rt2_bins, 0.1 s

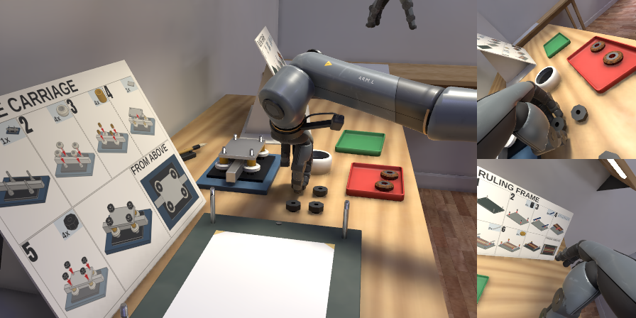R 529 -144 293, 0 0 -100, 100 0 0, 96, tips 17 -13 122, 29 106 123, 6 107 125, -18 107 121. L 425 398 25, -1 0 -100, -47 88 1, 20, tips 16 -29 123, 25 -67 124, 6 -66 124, -13 -40 62. Camera -95 1139 395, 64 -69 -34, -74 -68 0

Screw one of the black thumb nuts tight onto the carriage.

0 128 128 128 128 128 128 0 128 128 128 128 128 128 128 128 128 128 128 128 130 128 144 128 128 151 240 128 128 128 128 128 128 128 128 128 128 128 127
